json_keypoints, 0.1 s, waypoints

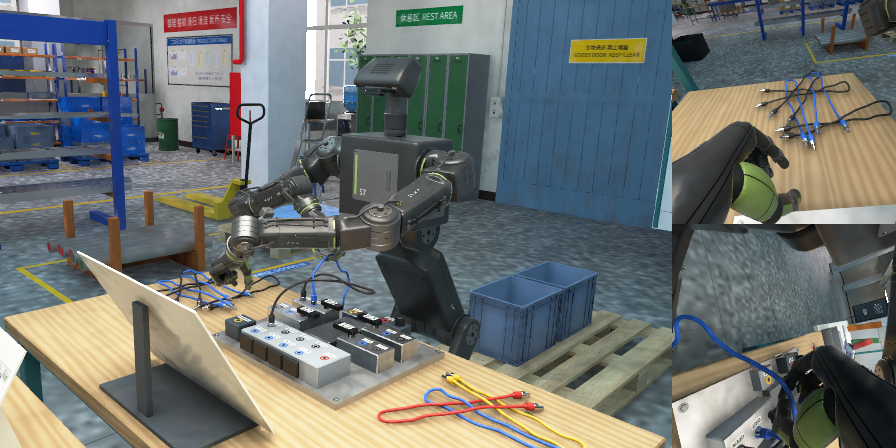R 274 -2 146, 37 25 -89, -53 85 2, 0, tips 17 38 106, 20 48 107, 6 45 63, -10 43 56, -22 42 51. L 501 -74 119, -47 -12 -87, -26 97 0, 15, tips 15 -26 124, 15 -69 126, 6 -43 74, -10 -40 66, -22 -38 59. Base. Camera 1358 1113 612, -69 -69 -23, -71 70 3
{"right": {"points": [229.5, -32.0, 253.3, 279.8, -10.5, 146.0, 269.2, 6.5, 146.3], "thumb": [17.1, 38.5, 106.0], "index": [20.5, 48.1, 107.0], "middle": [6.5, 44.9, 62.8], "ring": [-10.1, 42.9, 56.0], "little": [-21.6, 41.8, 51.2]}, "left": {"points": [557.0, -58.8, 224.3, 496.1, -56.9, 119.5, 505.2, -90.6, 119.4], "thumb": [14.7, -26.0, 124.3], "index": [15.3, -68.7, 125.9], "middle": [6.3, -43.2, 73.7], "ring": [-9.9, -40.4, 66.1], "little": [-21.6, -38.4, 59.0]}, "base": [0.0, 0.0, 0.000]}

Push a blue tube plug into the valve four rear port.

{"right": {"points": [227.4, -32.7, 254.3, 278.5, -10.9, 147.5, 268.0, 6.1, 147.8], "thumb": [18.6, 43.7, 103.3], "index": [21.5, 42.1, 102.7], "middle": [6.4, 43.6, 64.4], "ring": [-9.7, 41.6, 57.0], "little": [-21.1, 41.8, 51.1]}, "left": {"points": [556.5, -58.0, 224.5, 495.3, -56.5, 119.7, 504.7, -91.1, 119.9], "thumb": [14.6, -25.5, 124.5], "index": [15.6, -67.9, 125.7], "middle": [6.2, -43.2, 73.8], "ring": [-10.0, -39.6, 65.6], "little": [-21.1, -38.6, 58.2]}, "base": [-0.7, 0.6, 0.000]}
